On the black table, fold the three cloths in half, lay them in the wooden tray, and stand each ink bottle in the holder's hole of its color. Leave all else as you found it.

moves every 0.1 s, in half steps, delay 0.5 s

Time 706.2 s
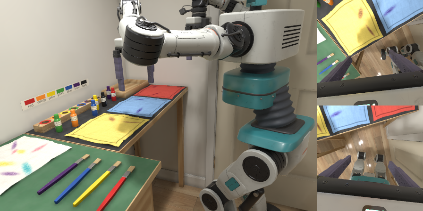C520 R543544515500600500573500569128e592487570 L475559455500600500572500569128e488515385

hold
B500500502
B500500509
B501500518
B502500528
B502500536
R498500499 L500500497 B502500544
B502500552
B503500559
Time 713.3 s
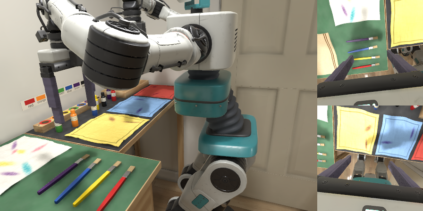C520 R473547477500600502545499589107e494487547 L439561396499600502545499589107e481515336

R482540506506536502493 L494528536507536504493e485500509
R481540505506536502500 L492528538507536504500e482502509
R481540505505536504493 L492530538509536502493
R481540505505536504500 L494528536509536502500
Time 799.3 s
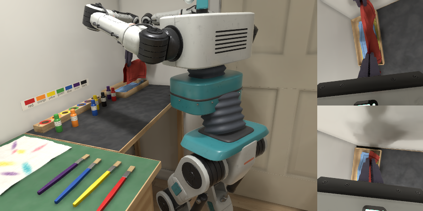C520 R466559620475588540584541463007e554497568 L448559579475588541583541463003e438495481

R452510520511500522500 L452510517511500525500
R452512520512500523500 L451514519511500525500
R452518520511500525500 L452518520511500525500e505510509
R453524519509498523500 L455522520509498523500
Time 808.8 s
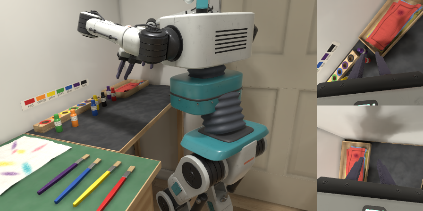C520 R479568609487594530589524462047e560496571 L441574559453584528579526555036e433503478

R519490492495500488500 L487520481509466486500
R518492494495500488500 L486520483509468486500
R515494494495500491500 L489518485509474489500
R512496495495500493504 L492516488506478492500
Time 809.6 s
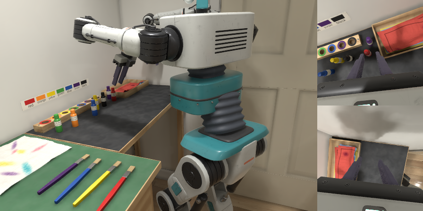C520 R487564606502598522591507460056e557495569 L436581552458589519549504587040e428508474

hold
hold
hold
hold
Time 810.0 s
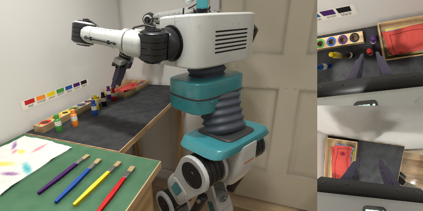C520 R488563606505598520592504460060e557495569 L435583550460590518540500592043e427510473

L497506500
L493514502
L486526504
L481536508
L480540509e502516507
L482540506e500514503
L485528506
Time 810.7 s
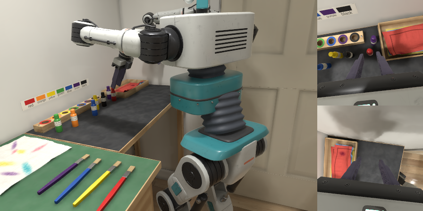C520 R488563606505598520592504460060e557495569 L434584551460590518540500592043e427510473

L490518502
L496508502
hold
hold
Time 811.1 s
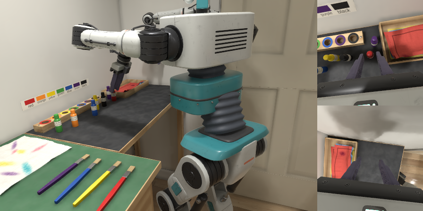C520 R488563606505598520592504460060e557495569 L430591552460590517540500592043e427514474

hold
L500500500500498500497
hold
hold
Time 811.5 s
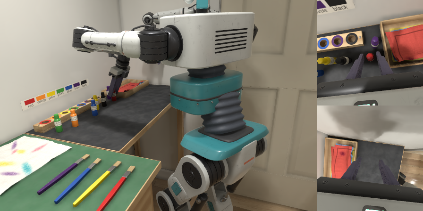C520 R488563606505598520592504460060e557495569 L429595553460590518540500592043e427516474

L500500500500500500497
hold
L500500500500500500497
hold
L500500500500500500497
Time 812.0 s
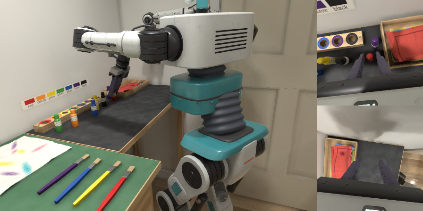C520 R488563606505598520592504460060e557495569 L429595553460590517539500592040e427516474

hold
L500500500500500500497
hold
L500500500500500500497
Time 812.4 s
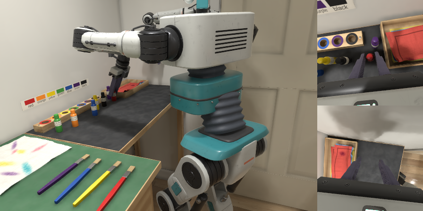C520 R488563606505598520592504460060e557495569 L429595553460590517539500592031e427516474

hold
L500500500500500500497
hold
hold
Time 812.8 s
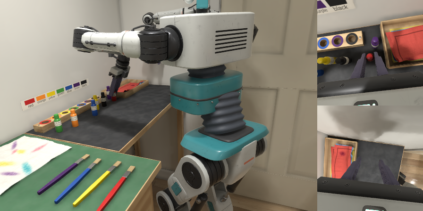C520 R488563606505598520592504460060e557495569 L429595553460590517539500592026e427516474

L500500500500500500497
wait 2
L500492500
L500482500500502500500
L500466500
L498450499
L487428494
L475416487e492456475
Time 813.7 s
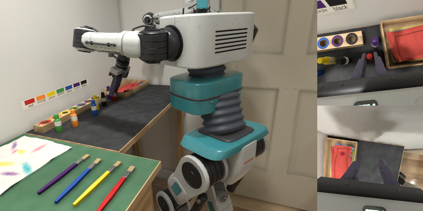C520 R488563606505598520592504460060e557495569 L429594553460590517539500592025e427515474

L462432477
L457456467
L449476455
L446488445
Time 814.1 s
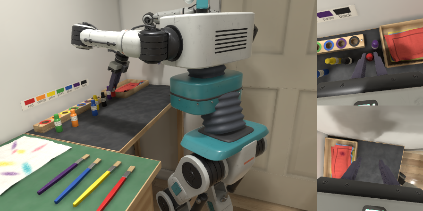C520 R488563606505598520592504460060e557495569 L427581552460590518540500592025e426511472

L441494436
L439496429e477502421
L437498425e482498418
L439498423
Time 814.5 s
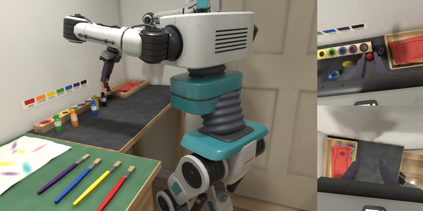C520 R488563606505598520592504460060e557495569 L417572544460590518540500591025e422506462

L439498423
L442500423
L446500424
L449502424
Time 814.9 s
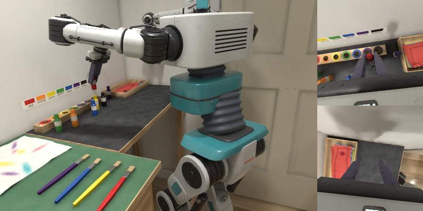C520 R488563606505598520592504460060e557495569 L404571528460590518540500591025e417506444

L451504418
L454506415
L456506415
L459508414
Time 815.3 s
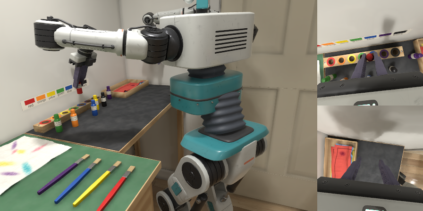C520 R488563606505598520592504460060e557495569 L391571511460590518540500591025e416510426

L462512417
L466516422
L468522432
L472528440
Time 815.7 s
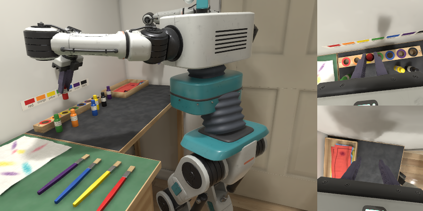C520 R488563606505598520592504460060e557495569 L382572495460590518540500591025e419514408

L479536454
L487544469
L492536481
L496522489
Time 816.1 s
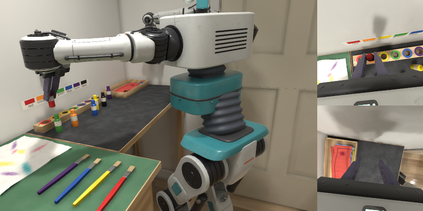C520 R488563606505598520592504460060e557495569 L374577476460590518541500591025e425519394

L497510495
hold
hold
L502500501
